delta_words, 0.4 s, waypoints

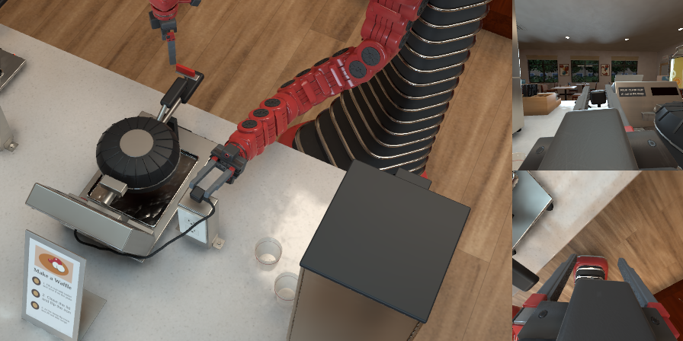R -186 1514 1350, 0 100 0, -29 0 96, 80. L -75 1417 850, -48 -31 -82, -84 -8 53, 29. Camera 2493, 3 84 54, 100 -3 0

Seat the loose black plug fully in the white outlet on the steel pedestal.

R right 0 L right 37 up 8 near 30 tipaway 22 cw 12 tipleft 6 close 29
